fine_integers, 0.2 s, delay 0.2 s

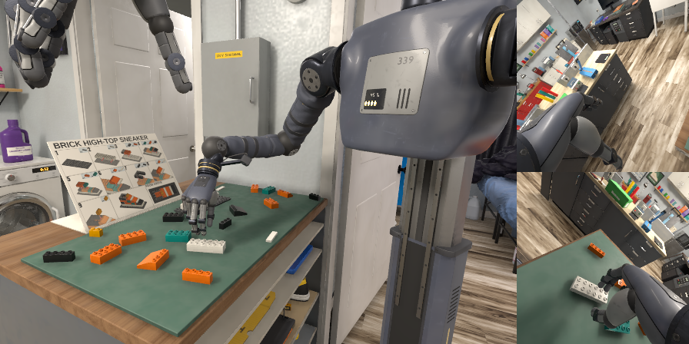R 365 -337 64, 0 0 -100, 74 67 0, 39, tips 15 20 124, 23 74 125, 6 74 125, -10 40 66, -21 39 60. L 607 53 398, 0 0 -100, -100 0 0, 96, tips 15 12 123, 21 -106 124, 4 -106 125, -13 -107 122, -28 -104 102. Base. Camera 651 352 371, -54 -82 -21, -84 54 2
36513,-33743,6447,-12760,-28685,42,3906,1516,1998,12441,2342,7390,12532,632,7419,12524,-966,4005,6621,-2129,3871,5963,60680,5321,39803,-22218,22208,5,9600,1510,1198,12309,2107,-10566,12423,400,-10620,12530,-1251,-10689,12155,-2812,-10439,10221,0,0,0

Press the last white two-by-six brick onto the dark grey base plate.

37129,-31453,5802,-10830,-29482,-14,3961,1507,1923,12429,2339,7395,12530,630,7424,12520,-967,4006,6635,-2106,3873,5966,60654,5323,39778,-22223,22213,2,9600,1510,1198,12309,2107,-10566,12423,400,-10620,12530,-1251,-10689,12155,-2812,-10439,10221,-17,-1,-2
